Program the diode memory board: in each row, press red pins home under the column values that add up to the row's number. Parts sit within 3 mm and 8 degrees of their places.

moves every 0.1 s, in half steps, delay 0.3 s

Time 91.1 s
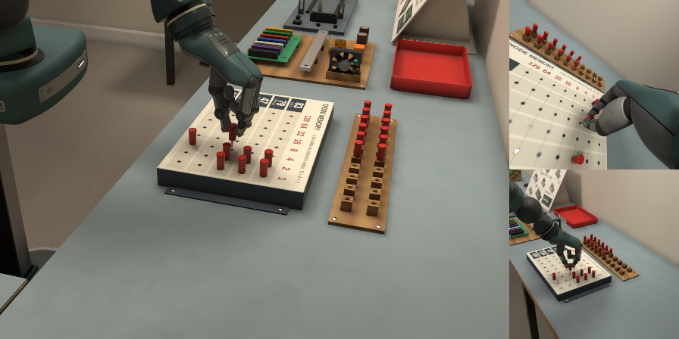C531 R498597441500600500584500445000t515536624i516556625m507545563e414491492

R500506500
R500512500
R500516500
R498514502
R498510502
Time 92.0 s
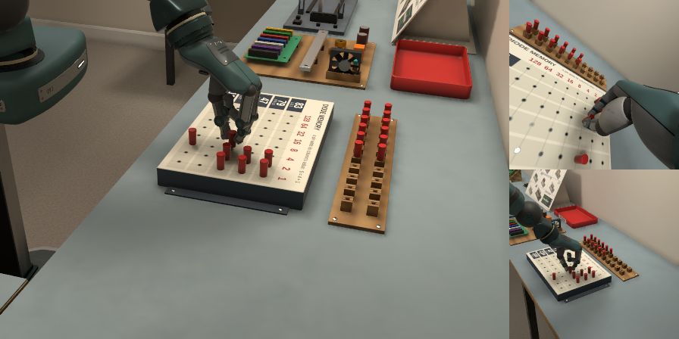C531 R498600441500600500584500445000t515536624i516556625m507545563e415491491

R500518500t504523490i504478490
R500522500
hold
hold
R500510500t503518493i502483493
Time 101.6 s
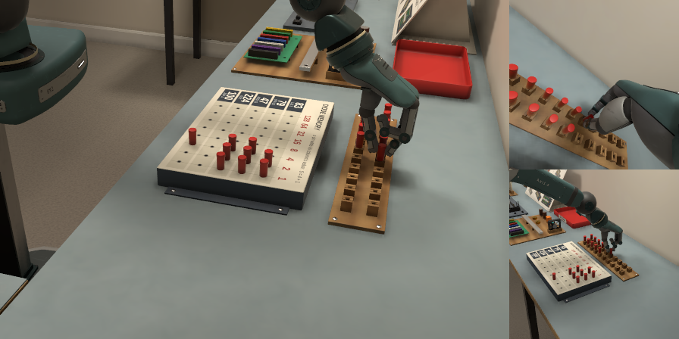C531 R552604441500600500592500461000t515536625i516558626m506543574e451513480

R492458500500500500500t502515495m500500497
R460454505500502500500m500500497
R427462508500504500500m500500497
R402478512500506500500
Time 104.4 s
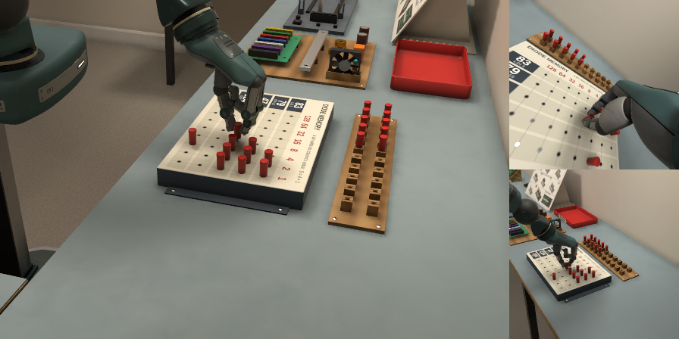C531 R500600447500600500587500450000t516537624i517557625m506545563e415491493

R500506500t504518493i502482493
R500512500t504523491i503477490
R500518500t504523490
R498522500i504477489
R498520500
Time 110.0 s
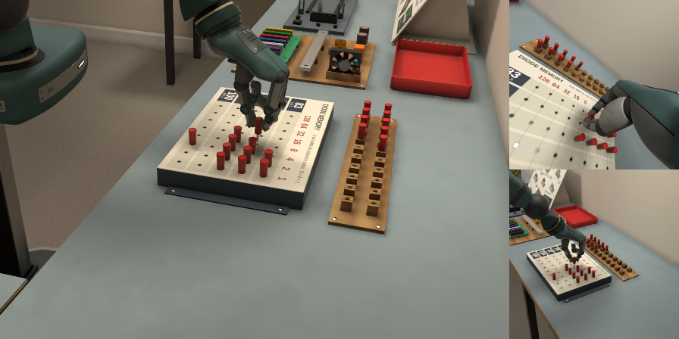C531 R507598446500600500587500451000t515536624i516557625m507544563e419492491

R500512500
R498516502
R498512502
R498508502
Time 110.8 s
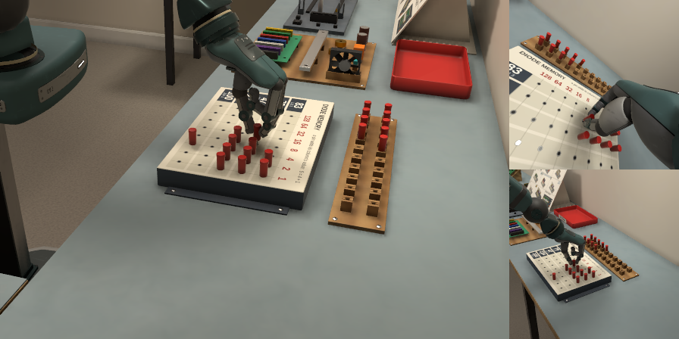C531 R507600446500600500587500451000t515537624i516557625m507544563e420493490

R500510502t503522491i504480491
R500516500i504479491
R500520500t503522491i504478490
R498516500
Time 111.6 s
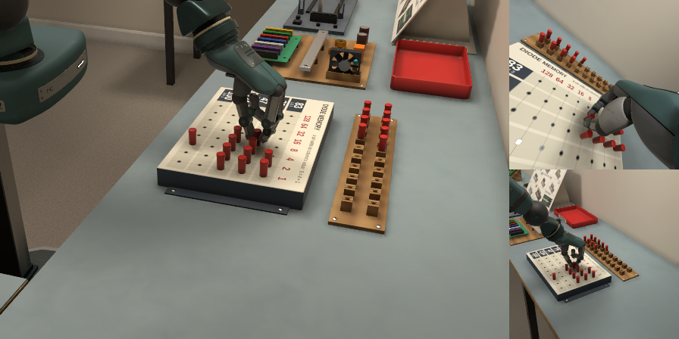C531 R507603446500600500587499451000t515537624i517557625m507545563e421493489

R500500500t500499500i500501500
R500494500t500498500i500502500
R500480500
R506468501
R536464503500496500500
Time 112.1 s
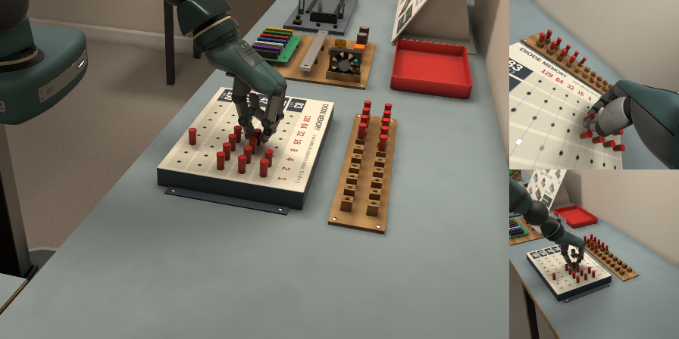C531 R507602446500600500587500451002t515535624i517558625m507545563e421493490

R571470503500492500500t500499500m500500501
R597484504500490500500i499501500m500499505
R609494506500490500500t500498500m499499506
R614500510500488500500i499502500
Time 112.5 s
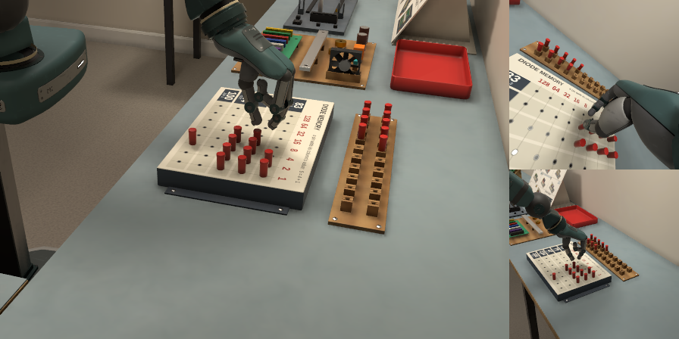C531 R511596446500600500588500453003t515535624i517559625m507545563e420493490

R615502508500490500500i499501500
R611504507500492498500t500499501m500500502
R600508509500492498500m500500502
R576524506498494498500m500500502
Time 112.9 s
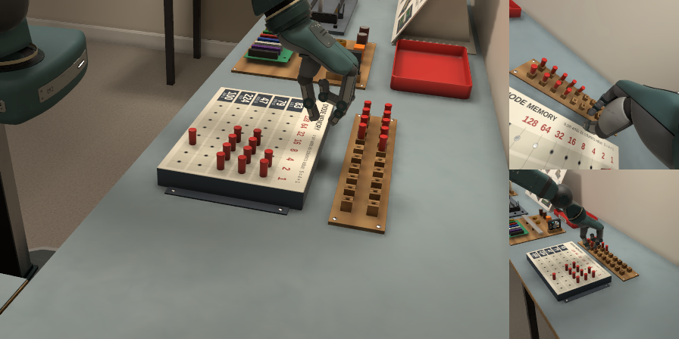C531 R534595447499600500592501460005t515533624i516561625m506544569e433499487

R550538505498496498500m500500502
R524538503m500500502
R508530501m500500502
R500516500m500500502
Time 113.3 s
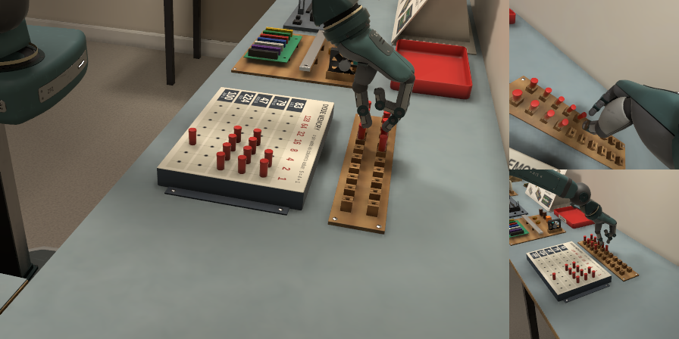C531 R552598448499600500594501465006t515532625i516561625m506544571e448509484

Rm500500502
R500500500
hold
Rt500506500i500496501
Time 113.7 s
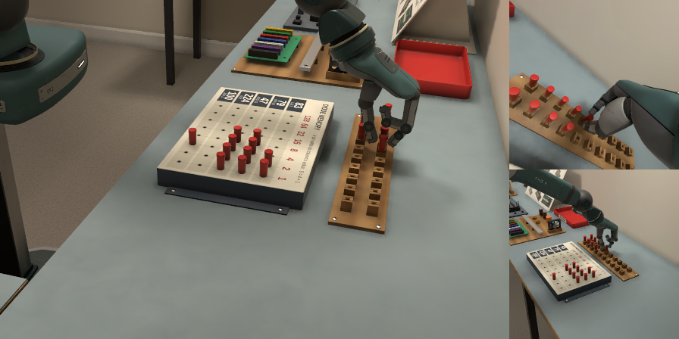C531 R554604448500600500594500465006t515532625i516561625m506544573e451512483

hold
Rt500506500i500494500
Rt501503499i501495498
Rt501509497i502490496m500500498
Rt502515494i503485494m500500497
R500498500t502517494i503484494m500500497
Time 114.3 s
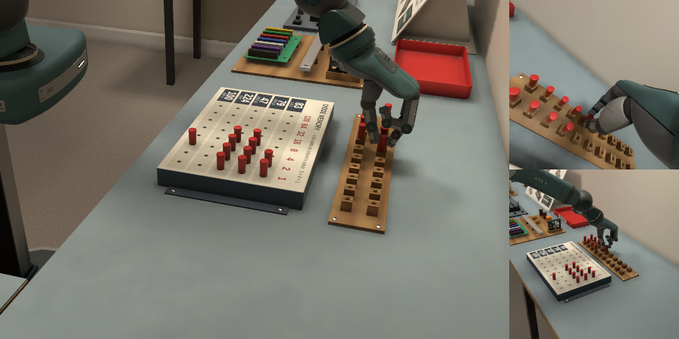C531 R554604448500600500594500465001t515536625i516559627m506544574e451512483

R500480500m500500497
R494460501m500500497
R463454503500502500500m500500497
R430462503500504500500
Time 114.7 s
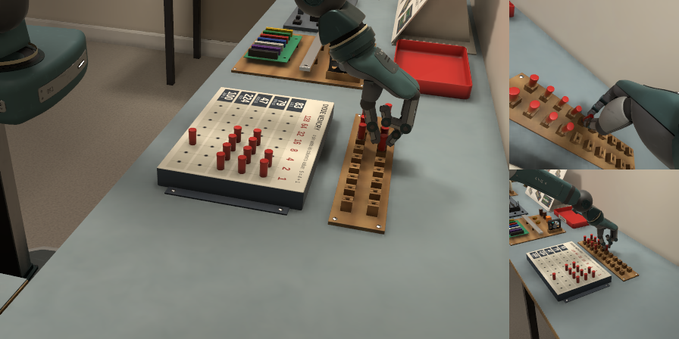C531 R554604448500600500594500465000t515537624i517557626m506544571e451512483

R407476505500506500500m500500497
R399490505500506502500
R399500505500506502500
R406502504500506502500m500500497
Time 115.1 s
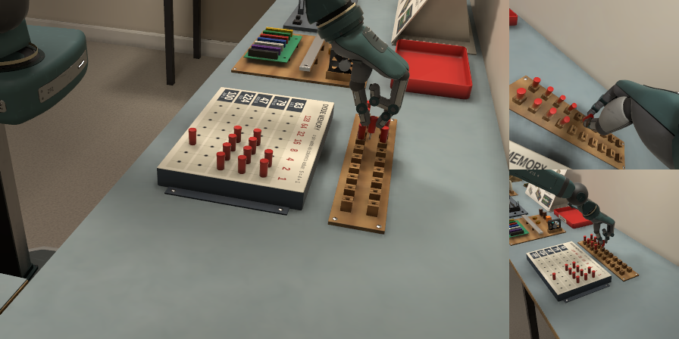C531 R547596449500600500593499464000t515537624i517557626m506544568e444506485

R418504503502506502500
R435508502502506502500
R457514500
R478516500
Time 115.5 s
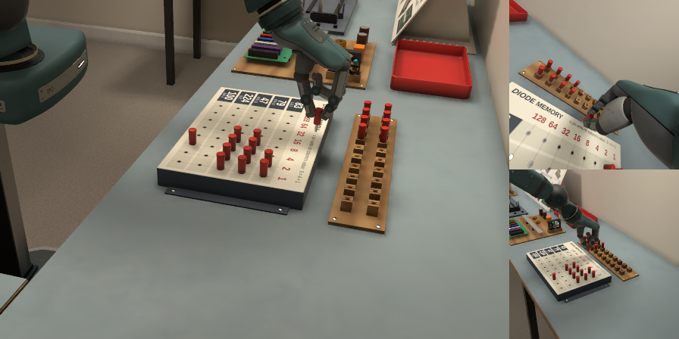C531 R527595450501600500592499460000t515537624i517557626m506544565e429496489

R490512500500500500500
hold
Rt503516494m500501499
hold
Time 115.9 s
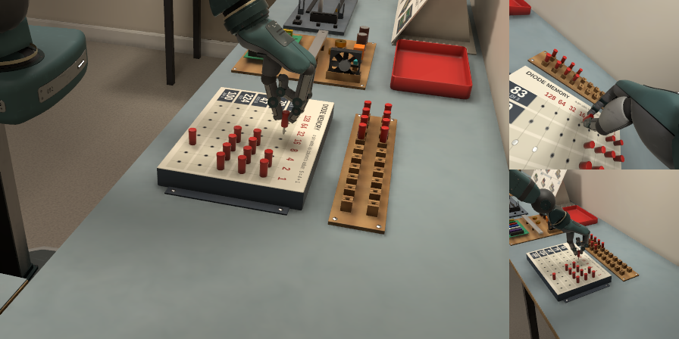C531 R517597451500600500590500457000t515537624i517557626m506544563e424494490

hold
R500502498
R500506498
R500512500
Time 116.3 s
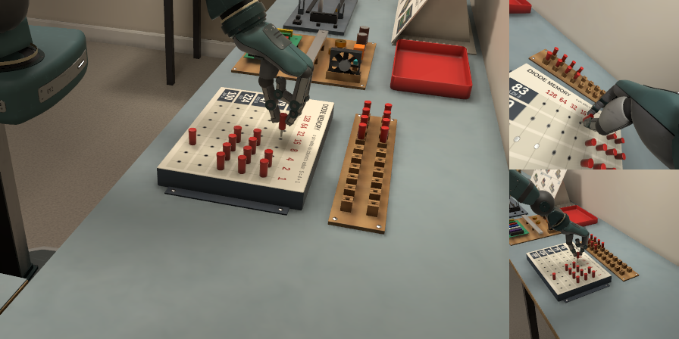C531 R516598451500600500590500457000t515537624i517557626m506545563e424494490

R498516500t504515495
R498512500
R498508500
hold
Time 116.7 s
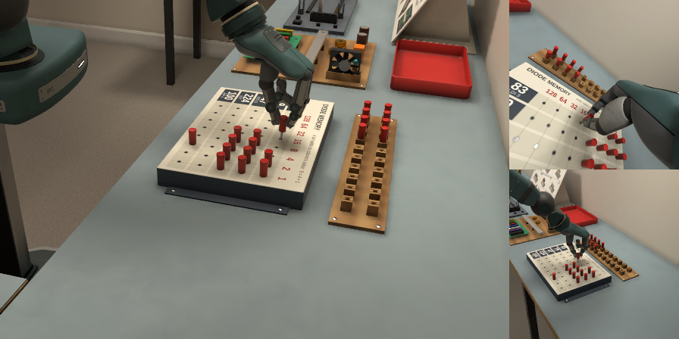C531 R516599450500600500590500457000t515538624i517557626m506545563e424494490

hold
hold
R500508500t504522491i503478490
R500512500t504523490i503476489
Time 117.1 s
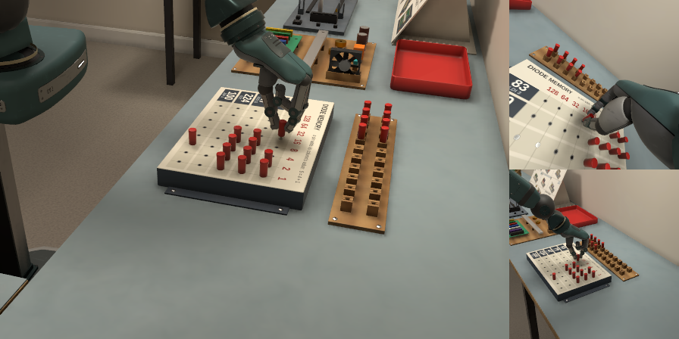C531 R516600450500600500590500457000t516537624i517557626m506545563e425494490

R498518502t504524490
R498524502
R498522500
R500514500
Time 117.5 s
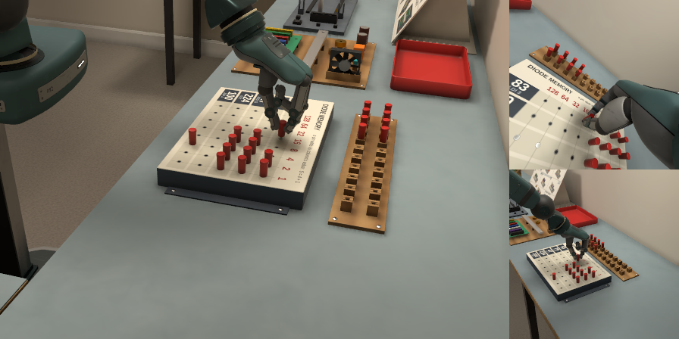C531 R516601450500600500590499457000t516537624i516557625m506545563e425495490

hold
R500512500
Rt503518493i502482493
R500508500t501506498i501494498
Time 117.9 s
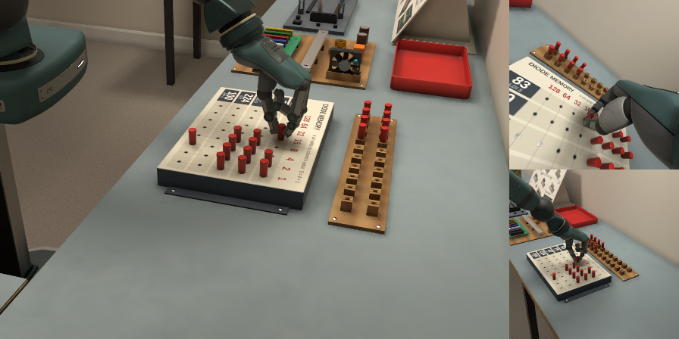C531 R516602450501600500590499457000t516537624i517557625m506545563e426495489

R500506500t500499500i500501500
R500502498t501497500i501503500
R500496498t500497500i500503500
R502480498t500498500
R506468501
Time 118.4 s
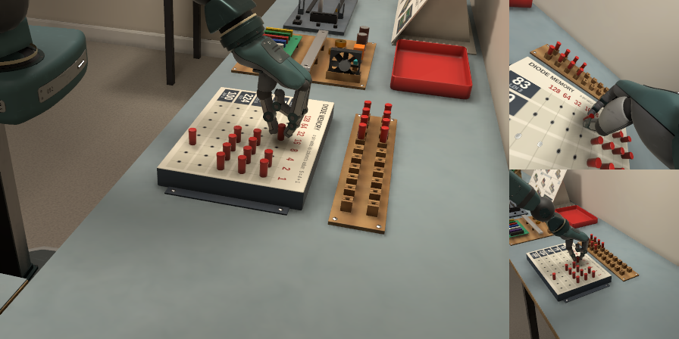C531 R516602451500600500590500457001t516536624i517558626m506545563e426495489

R529466508500496500500
R561470514500492500500m500500501
R588482521500490500500m500500502
R601494523500488500500i499501500m500499507
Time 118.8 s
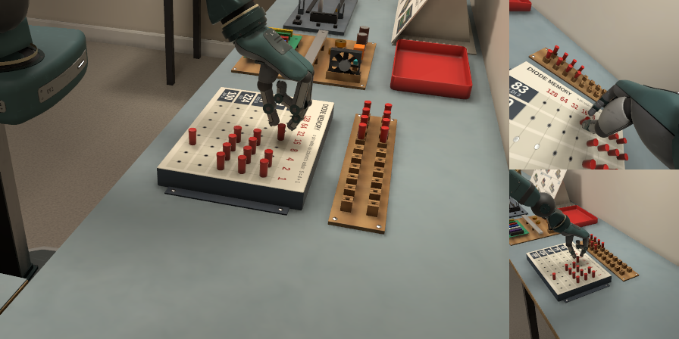C531 R517598451500600500590500457005t516533624i517561626m506545563e425494490

R601504525500488500500m500499504
R591512524500490500500t499499500m500499507
R568524519500494498500m500500505
R542536512500496498500m500500505
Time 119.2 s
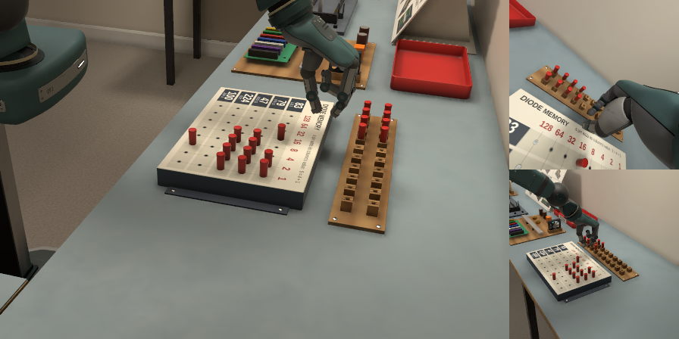C531 R535595454499600500594500465005t516533624i516561626m506544567e433498489

R519538506
R506530503m500500502
R500516502
hold
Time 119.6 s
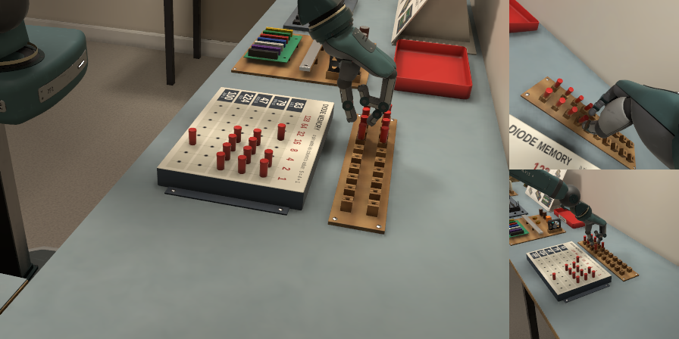C531 R547601457499600500595501469006t515532624i516562626m506544573e445506487

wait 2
Rt500505500i500495500
hold
Rt500505500i500494500
Rt500502499i500496499
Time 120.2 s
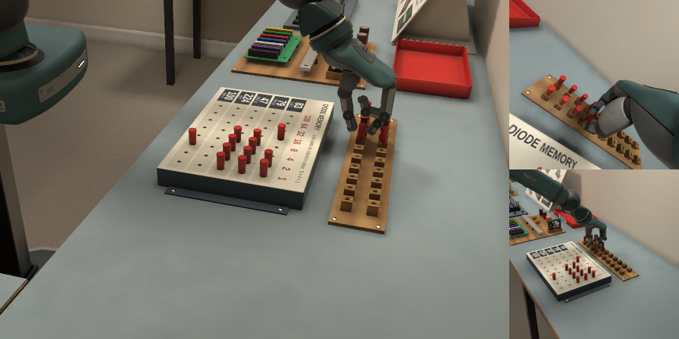C531 R548604458500600500595500469006t515532624i516562626m506544574e446507487

Rt501508497i502491496m500500498
Rt501514495i502486494m500500497
R500490500t502516494i503485494m500500497
R500470500m500500497
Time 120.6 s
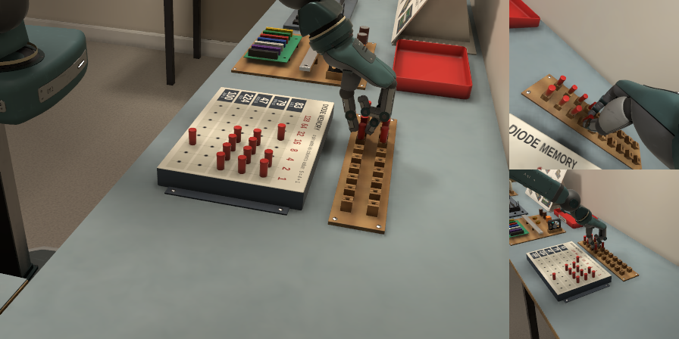C531 R548604458500600500595500469001t515535625i516558626m506544574e446507487

R481456503m500500497
R448456506500502500500t502514495m500500497
R419468509m500500497
R404484510500504500500
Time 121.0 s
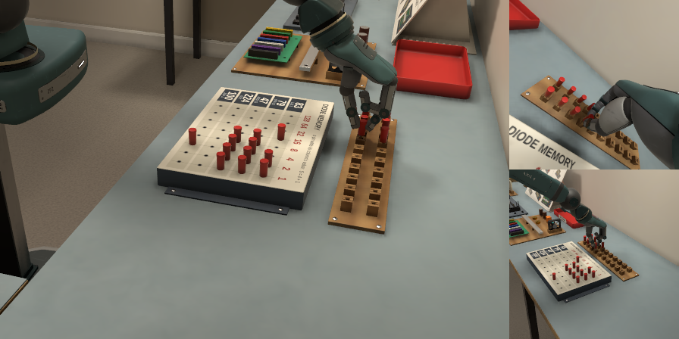C531 R548601458500600500595500469000t515537624i517557625m507544571e446506487

R396496511500504502500m500500497
R394500512500506502500
R394500512500506502500m500500497
R394500512500506502500
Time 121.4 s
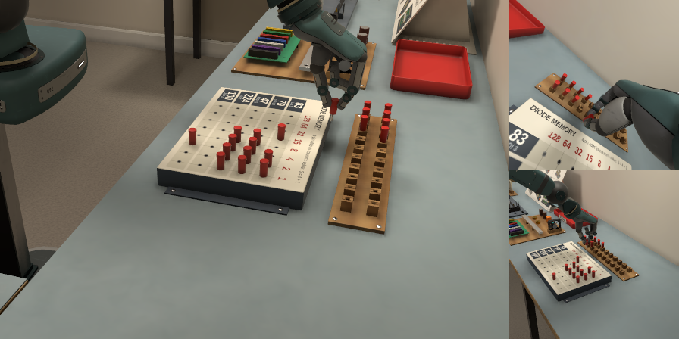C531 R533594460501600500594499467000t515537624i517557625m507544567e433498491

R396500511500506502500
R402500510500506502500m500501498
R413502508502506502500
R430506505502506502500
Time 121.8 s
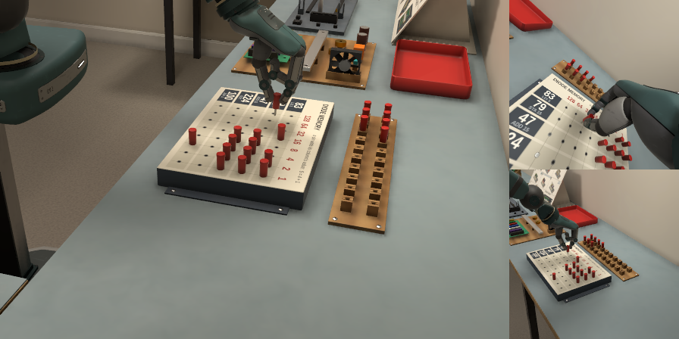C531 R512594462501600500593499464000t515537624i517557625m507544564e416491496

R448512504
R467516502500502500500
R484514499500502500500
hold
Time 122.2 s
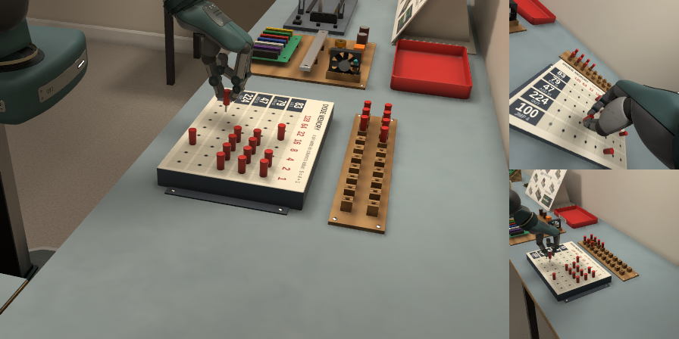C531 R494595464500600500591500459000t515537624i517557625m507545562e402488501

Rt503514495
hold
hold
R500504500
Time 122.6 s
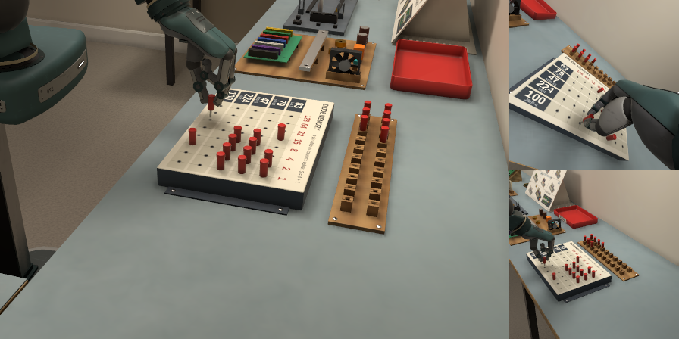C531 R489597465500600500591500458000t515537624i517557625m507545562e400488502

R500508500
R500514500
R498516500
R498512502
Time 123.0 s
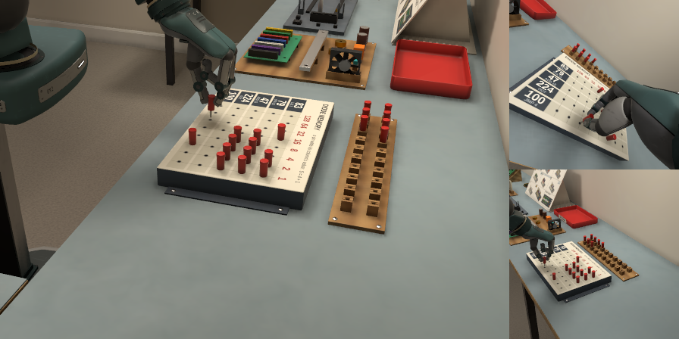C531 R489598465500600500591500458000t515537624i517557625m507545562e400488502

R498508502
hold
hold
hold
